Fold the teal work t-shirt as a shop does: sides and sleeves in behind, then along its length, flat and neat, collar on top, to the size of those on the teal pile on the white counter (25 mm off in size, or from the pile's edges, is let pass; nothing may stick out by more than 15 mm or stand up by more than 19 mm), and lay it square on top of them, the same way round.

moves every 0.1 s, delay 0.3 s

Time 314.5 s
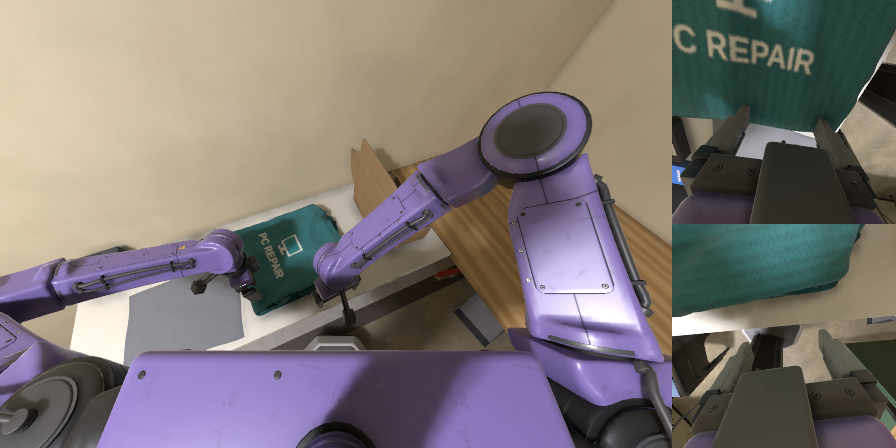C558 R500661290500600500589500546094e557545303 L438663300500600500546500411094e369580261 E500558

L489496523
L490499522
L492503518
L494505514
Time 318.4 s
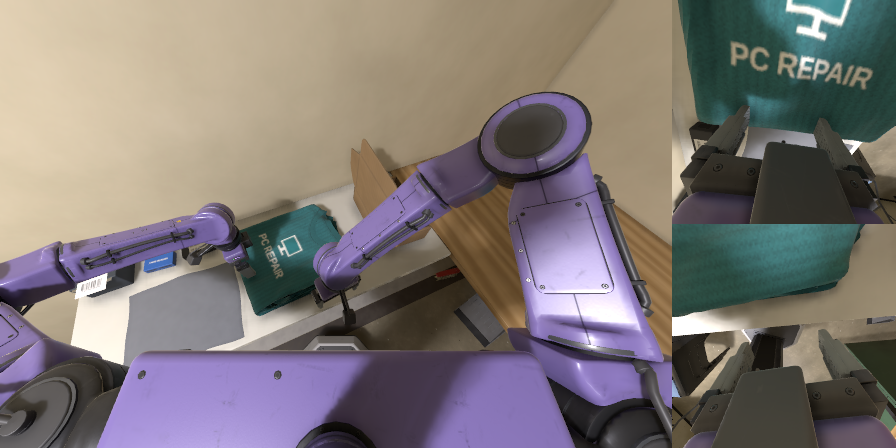C558 R500661290500600500589500546094e557545303 L430662317500600500546500411094e371580265 E500558

L493498515
L494502513499500500500
L496504510
L497506507
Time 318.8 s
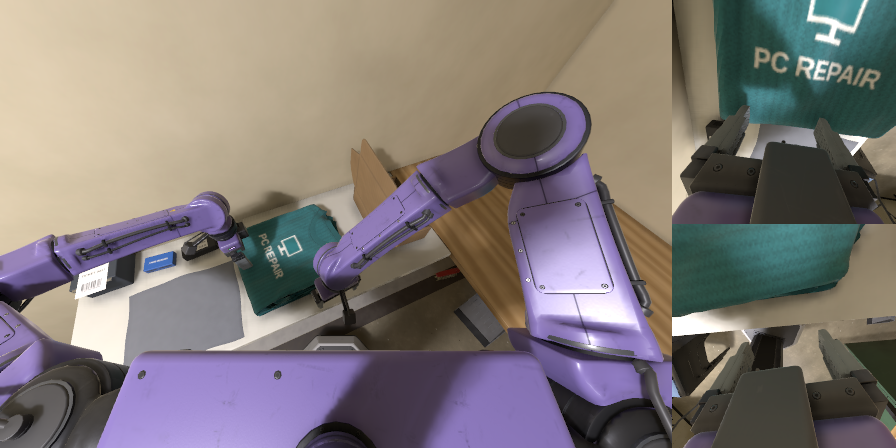C558 R500661290500600500589500546094e557545303 L427659323500600500546500411094e371578266 E500558

L498507504
L499505502
hold
hold
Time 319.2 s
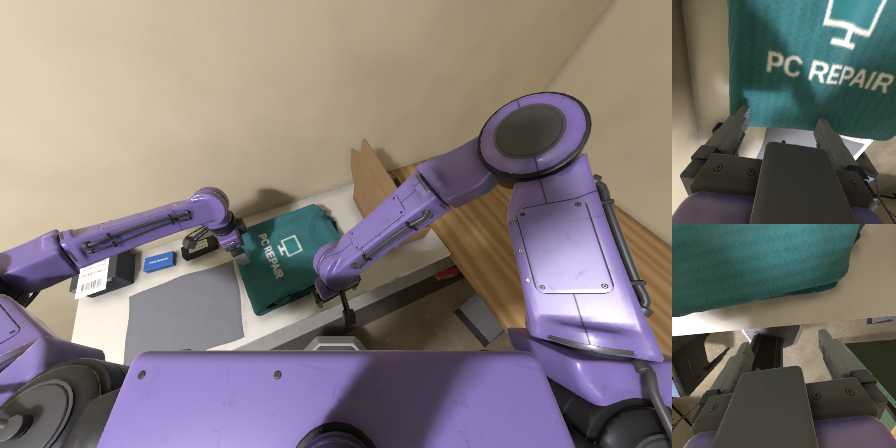C558 R500661290500600500589500546094e556545303 L426661326500600499546499411094e372579268 E500558

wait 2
L500501500
L500503500501500499500
L500505500
L500505499
L501506499
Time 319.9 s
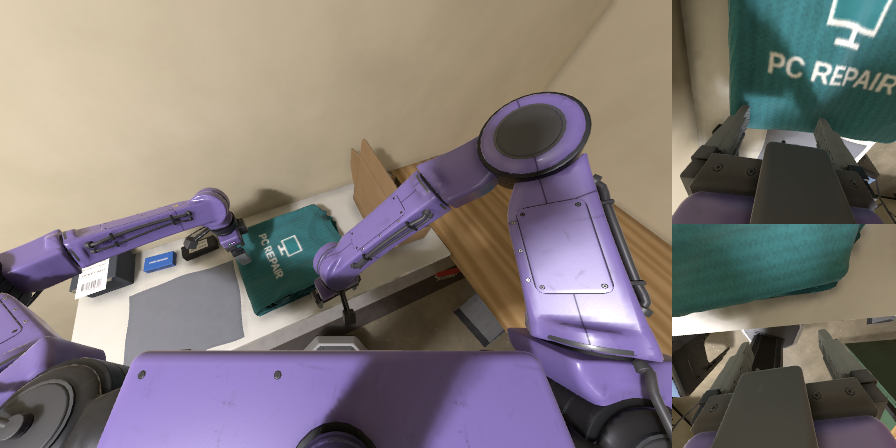C558 R500661290500600500589500546094e556545303 L426662326500600499546499411094e372579268 E500558

L501506500
L500506500
L500505500
L500505500
